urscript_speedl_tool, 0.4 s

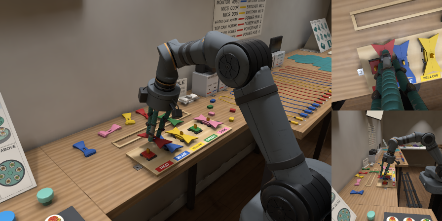R -43 450 768, -20 96 21, 27 -15 95, 26. Base. Camera 1383, 0 43 91, 100 0 0

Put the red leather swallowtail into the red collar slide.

speedl(in_tool([0.000, -0.030, 0.003, 0.00, 0.00, 0.00]), a=5)
rq_move(212)
set_base([0.000, 0.000, 0.000])
